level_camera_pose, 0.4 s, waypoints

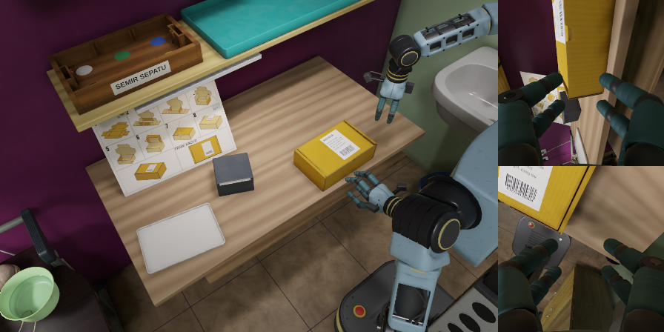R 389 840 878, 0 100 0, 41 0 91, 50, tips 19 -33 131, 19 33 131, -19 33 131, -19 -33 131. L 273 951 677, -56 31 77, 18 95 -25, 40, tips 19 28 131, 19 -28 131, -19 -28 131, -19 28 131. Base. Camera 1786, -4 78 63, 100 5 0
R597710470500600500541500591050t500500500i500500500m500500500r500500500 L568738419444531577518595475040t500500500i500500500m500500500r500500500 B500500500

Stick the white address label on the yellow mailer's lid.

done
